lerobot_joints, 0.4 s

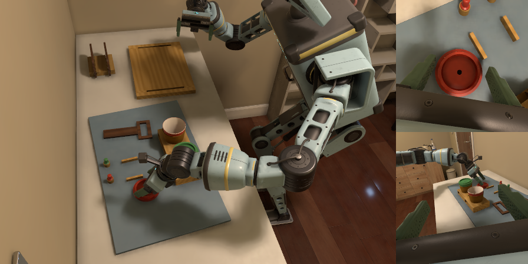R joints 57 30 -3 121 -75 70 -39, 465 -134 269, 16 98 -7, 99 -16 7, 110. L joints 108 58 -86 80 -90 46 -9, 671 376 53, 52 -28 -81, -47 -88 0, 81. Torso joints 345. Base. Camera 631 1048 1006, -12 -67 -73, -99 12 5
{"right_j1.pos": 56.6, "right_j2.pos": 30.4, "right_j3.pos": -3.3, "right_j4.pos": 120.9, "right_j5.pos": -75.0, "right_j6.pos": 70.0, "right_j7.pos": -39.3, "right_grip.pos": 100, "left_j1.pos": 107.5, "left_j2.pos": 58.0, "left_j3.pos": -85.8, "left_j4.pos": 79.5, "left_j5.pos": -90.3, "left_j6.pos": 45.6, "left_j7.pos": -9.3, "left_grip.pos": 74, "t1.pos": 345.3, "forward.pos": 0.0, "left.pos": 0.0, "turn_left.pos": 0.0}

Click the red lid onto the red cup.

{"right_j1.pos": 56.5, "right_j2.pos": 30.4, "right_j3.pos": -3.3, "right_j4.pos": 120.9, "right_j5.pos": -75.0, "right_j6.pos": 70.1, "right_j7.pos": -39.4, "right_grip.pos": 100, "left_j1.pos": 105.6, "left_j2.pos": 57.3, "left_j3.pos": -85.9, "left_j4.pos": 78.3, "left_j5.pos": -90.5, "left_j6.pos": 43.6, "left_j7.pos": -10.0, "left_grip.pos": 74, "t1.pos": 345.3, "forward.pos": -0.2, "left.pos": 0.2, "turn_left.pos": 0.0}
